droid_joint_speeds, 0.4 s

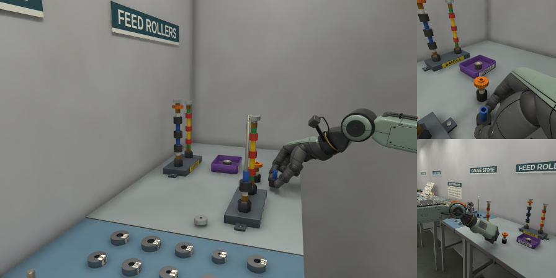R joints 43 -11 107 -5 -46 56, 455 -315 34, 57 5 -82, 8 -100 0, 10, tips 19 36 149, 21 77 150, 8 52 84, -13 49 74. Torso joints 710. Base. Camera 724 454 338, -9 -97 -23, -100 9 2

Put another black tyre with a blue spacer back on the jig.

[-0.30, -0.08, 0.55, -0.23, -0.51, 0.28, 1.00, 0.000, 0.000, 0.000, 0.000, 0.000, 0.000, 0.000, 0.000, -0.009, 0.000, 0.002, -0.007, 0.000, 0.000, 0.000, 0.000]
